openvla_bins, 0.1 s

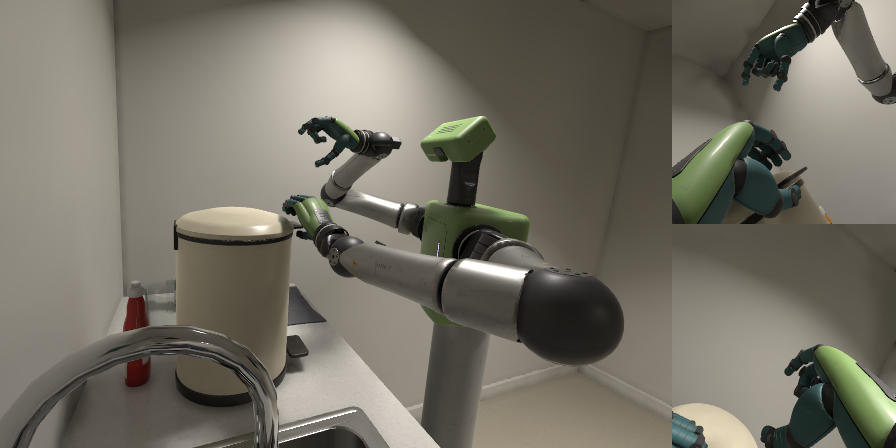R -59 -184 804, -74 58 -34, -43 -80 -43, 47, tips 15 4 123, 15 89 124, 6 44 74, -10 40 66, -21 39 59. L -84 -3 780, -57 21 80, 8 98 -19, 34, tips 15 -23 124, 21 -71 125, 4 -71 125, -12 -72 122, -27 -74 109. Camera 496, 7 -98 -17

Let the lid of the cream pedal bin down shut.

128 128 128 128 128 128 125 128 128 128 128 128 128 128 128 128 128 128 128 128 128 128 137 129 120 128 128 128 133 128 133 128 128 123 128 128 124 128 128 123 128 128 123 128
